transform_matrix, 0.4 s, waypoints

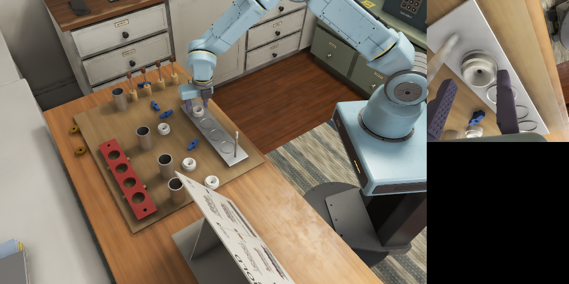R 623 -138 917, 1 1 -100, -98 -22 -1, 49. Camera 640 693 1703, -4 -64 -76, -100 7 -2
matrix: 0.220 -0.975 0.011 0.623 -0.975 -0.220 0.006 -0.138 -0.004 -0.012 -1.000 0.917; gripper: 0.049

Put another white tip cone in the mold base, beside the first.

matrix: 0.228 -0.974 0.008 0.713 -0.974 -0.228 0.002 -0.094 0.000 -0.008 -1.000 0.935; gripper: 0.053
